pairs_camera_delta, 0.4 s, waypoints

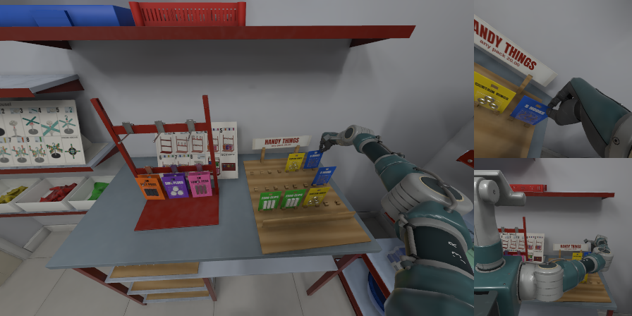R 433 -44 808, -1 62 78, -3 -78 62, 0, tips 15 39 124, 16 52 126, 7 43 69, -10 40 62, -21 39 56. Base. Camera 628, 0 -78 -63

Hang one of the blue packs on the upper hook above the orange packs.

position x=+0 y=-17 z=-14 rotation rx=+0.0 ry=+0.0 rz=-0.1 thumb thumb_x=+1 thumb_y=+8 thumb_z=-2 index index_x=+2 index_y=-8 index_z=-3 middle middle_x=+0 middle_y=+0 middle_z=-5 ring ring_x=+0 ring_y=+0 ring_z=-3 little little_x=+0 little_y=+1 little_z=-3 | base forward=+0 left=+0 turn_left=+0.0
